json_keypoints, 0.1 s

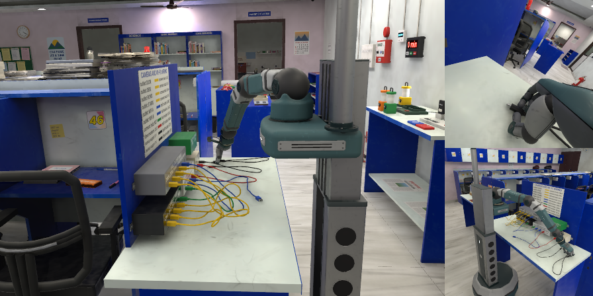R 368 -673 -3, 26 2 -97, 6 -100 0, 3, tips 17 33 107, 18 61 108, 6 43 74. Base. Camera 189 1177 546, 8 -97 -24, -100 -7 -3
{"arm": {"points": [336.8, -674.5, 112.6, 367.1, -661.0, -3.3, 368.5, -684.4, -3.3], "thumb": [17.2, 33.4, 106.6], "index": [18.0, 60.6, 107.9], "middle": [6.1, 43.0, 74.0]}, "base": [0.0, 0.0, 0.000]}

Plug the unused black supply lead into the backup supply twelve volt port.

{"arm": {"points": [336.9, -674.5, 112.4, 367.3, -662.4, -3.5, 368.6, -682.9, -3.4], "thumb": [17.2, 34.1, 106.6], "index": [18.8, 56.8, 107.9], "middle": [5.7, 43.3, 73.3]}, "base": [0.1, 0.0, 0.000]}
